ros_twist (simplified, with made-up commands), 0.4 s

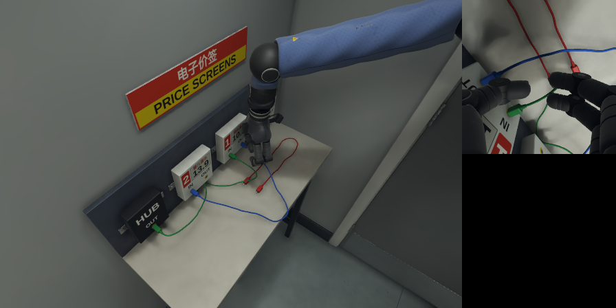R 782 -414 920, 2 2 -100, -89 46 -1, 21, tips 0 -22 159, 15 21 160, -15 21 160. Camera 428 76 1597, 46 -48 -75, -73 -69 0

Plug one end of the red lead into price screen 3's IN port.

twist: {linear: {x: -0.001, y: -0.162, z: -0.064}, angular: {x: -0.02, y: 0.01, z: 0.90}}
gripper: {position: 0.021}
thumb: {thumb_x: 0.000, thumb_y: 0.000, thumb_z: 0.000}
index: {index_x: 0.000, index_y: 0.000, index_z: 0.000}
middle: {middle_x: 0.000, middle_y: 0.000, middle_z: 0.000}
